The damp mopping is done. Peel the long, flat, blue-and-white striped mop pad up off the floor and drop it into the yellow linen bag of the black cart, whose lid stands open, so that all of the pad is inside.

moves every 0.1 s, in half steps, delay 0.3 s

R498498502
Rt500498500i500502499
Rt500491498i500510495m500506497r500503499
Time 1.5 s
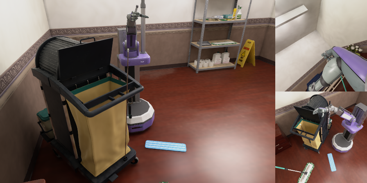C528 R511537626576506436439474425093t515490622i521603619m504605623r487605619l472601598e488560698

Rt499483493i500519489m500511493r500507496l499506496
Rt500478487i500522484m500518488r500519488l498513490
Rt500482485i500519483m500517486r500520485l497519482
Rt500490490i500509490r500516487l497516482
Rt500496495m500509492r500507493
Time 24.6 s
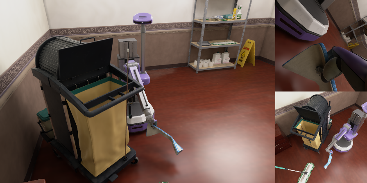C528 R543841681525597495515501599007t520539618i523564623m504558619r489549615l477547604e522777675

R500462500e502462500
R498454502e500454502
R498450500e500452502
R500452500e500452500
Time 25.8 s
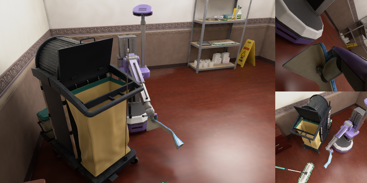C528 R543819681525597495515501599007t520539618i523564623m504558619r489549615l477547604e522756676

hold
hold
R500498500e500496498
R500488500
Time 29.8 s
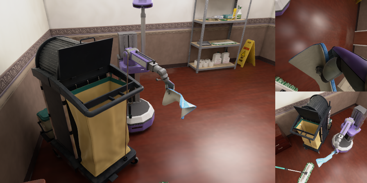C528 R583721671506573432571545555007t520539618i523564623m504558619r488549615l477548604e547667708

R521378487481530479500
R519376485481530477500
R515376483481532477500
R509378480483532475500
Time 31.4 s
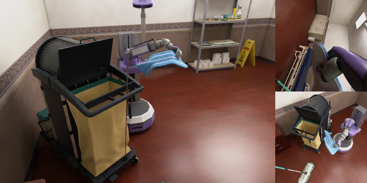C528 R585624652483549415593480470007t520539618i523565623m504557619r489548614l477548604e550612718

R448396453490520465500t496509493
R442398453490520463500t496509493r500497499
R438402451490520463500t496509493i500492498r500498499
R433404449490520463500t496508493
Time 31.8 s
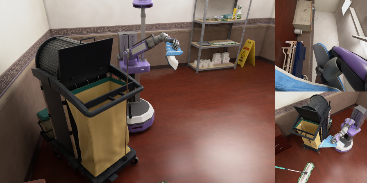C528 R576603643483549414580456459008t520538617i522563623m504557619r489547614l477548604e546600713

R428406450492518464500
R422410450492516466500
R418414450490516465500
R415418448490518465500
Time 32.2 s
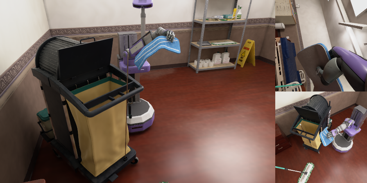C528 R563584633485548414559435453008t519536615i523561622m504557619r488547614l477548604e539589706

R412422450492518468500
R408428449492516470500
R402432451492516470500
R398436451492516470500
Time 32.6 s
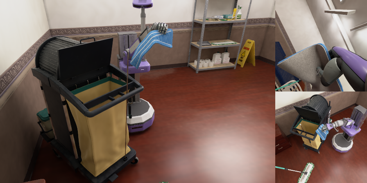C528 R547567622486547413536420451008t519536614i523561622m504557619r488547614l477548604e530579697

R396442451494518470500
R394448453493518472500
R390452452493518472500
R386460454493520472500
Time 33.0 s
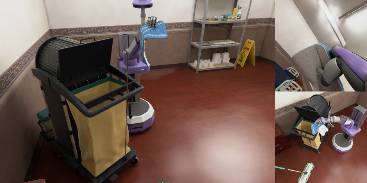C528 R528554612487546412512413453008t519536614i523561622m504557619r488547614l477548604e519570688

R384468454493520472500
R384478456495522472500
R382488456495524474500
R382500456497528474500
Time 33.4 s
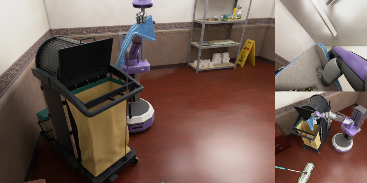C528 R505546602486545412488411457008t518536614i523561622m504557619r488548614l477548604e507564679

R384512458497530474500
R388526462497532474500
R392540464497536474500
R403556469497538476500
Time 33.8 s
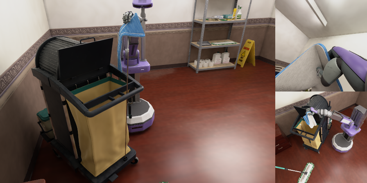C528 R481545594479546414464414463008t518536614i523561622m504557619r488548614l477548604e496562668

R413566474497540480500
R427578480495540484500
R439588485495542488500
R450604491491542490500
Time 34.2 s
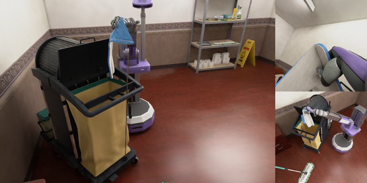C528 R461555587467548419442422477008t518536614i523561622m504557619r488548614l477548604e489568657

R462614496488542493500
R476624503488538497500
R490626507490532501500
R499628512490524503500
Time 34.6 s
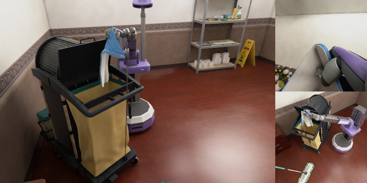C528 R449575585449546427433426500008t518536614i523561622m504557619r488548614l477548604e490585647

R503626514492518506500
R503614514494512504500
R501596512498506502500
R501570510
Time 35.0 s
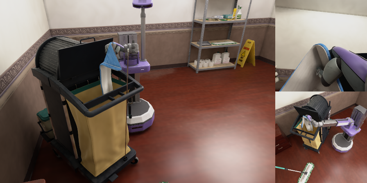C528 R447600587436539434436425518008t518536614i523561622m504557619r488548614l477548604e494611642

R500548508500500500500
R500524506
hold
hold
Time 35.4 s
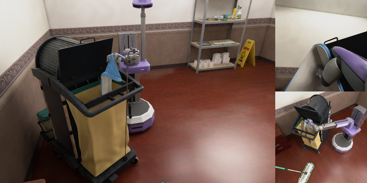C528 R448616588434537435438425520008t518536614i523561622m504557619r488548614l477548604e494625643

hold
hold
hold
R498496504
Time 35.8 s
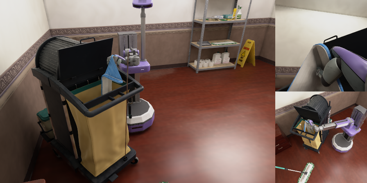C528 R448617589434538435437425520008t518536614i523561622m504557619r488548614l477548604e494626643

hold
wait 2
Rt494490504i500507500m500513504r499512504l497514503
Rt493487506i500511501m501514504r500511503l498514503
Rt494486506i500514502m501517505r500517505l499515503
